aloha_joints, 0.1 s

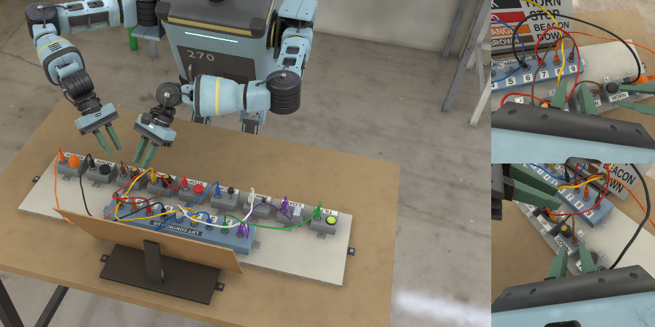R joints 119 57 -100 109 99 -44 -12, 545 -183 127, 32 56 -76, 86 -51 -1, 23. L joints 118 9 -95 91 57 -66 66, 584 -77 143, 58 -26 -77, -42 -91 -1, 23. Torso joints 426. Base. Camera 1576 437 1234, -69 -15 -71, -25 97 4
[2.056, 0.163, -1.659, 1.595, 1.003, -1.155, 1.149, 0.21, 2.081, 1.003, -1.748, 1.897, 1.722, -0.764, -0.212, 0.21, 0.426, 0.000, 0.000, 0.000]

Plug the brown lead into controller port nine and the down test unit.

[2.125, 0.279, -1.621, 1.830, 1.054, -1.262, 1.243, 0.21, 2.142, 1.067, -1.737, 1.961, 1.725, -0.821, -0.145, 0.21, 0.426, 0.000, 0.000, 0.000]
